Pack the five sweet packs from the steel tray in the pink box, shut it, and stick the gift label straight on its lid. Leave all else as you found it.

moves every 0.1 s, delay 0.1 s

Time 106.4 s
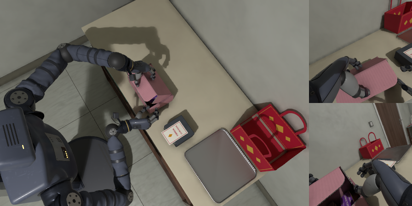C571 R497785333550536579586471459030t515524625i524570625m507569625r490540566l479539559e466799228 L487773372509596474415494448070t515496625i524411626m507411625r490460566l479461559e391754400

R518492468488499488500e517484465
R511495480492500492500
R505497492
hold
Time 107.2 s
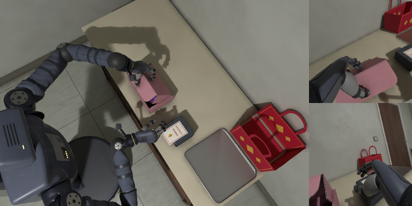C571 R504782321555539573580451466030t515524625i524570625m507569625r490540566l479539560e471794217 L487774371509596475415494447068t515495625i524412626m507412625r490460566l479461559e391755400

L495505500502500497500t500489500i500511500m500512500
L496506500503500495500t499502500i500512500m499499500
L498505499505500492500i500512500
L498505499506499491500t499496500i500501500m499503499
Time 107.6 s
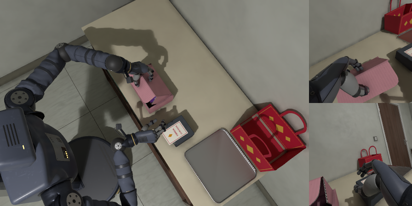C571 R504782321555539573580451465030t515524625i524570625m507569625r490540566l479539560e471794217 L486775372516596479415503447057t516493625i524426626m506414626r490460566l479461559e387757401

L498505499506500491500t500489499i499498499m500508499r500500498l500500499
L499506499505500491500r500500497l500500498
L500505500505500491500i500502499m500505499
L500505500506500491500t499493500i500506500m500504500
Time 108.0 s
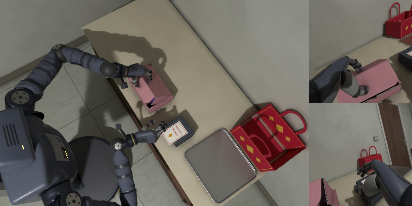C571 R504782321555539574580451466030t515524625i524570625m507569625r490540566l479539560e471794217 L485777371529595487417519448049t516487624i523425625m506422625r490460564l478461558e382760401

L500505500506500491500l501500499
L500505500506500491500t499494500i499505500m500504500r500499499
L500505500505500492500t499493499i500505499m500504499
hold
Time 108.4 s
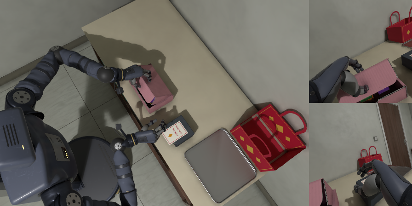C571 R504782321555539574580451465030t515524625i524570625m507569625r490540566l479539560e471794217 L485778371541591495420534450043t516485624i524428625m506425625r490459563l479460557e377764401

hold
hold
hold
L501503501501500497500m500501500
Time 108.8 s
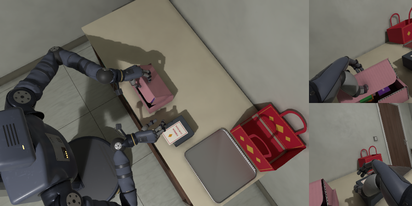C571 R504782321555539573580451465030t515524625i524570625m507569625r490540566l479539560e471794217 L486778372542590496420535451042t516484624i524429625m506426624r490459563l479460557e377764401

L501503501503500495500
L501502501504500495500
L502503501504500494500
L499507500504500493500t499495500m500501500
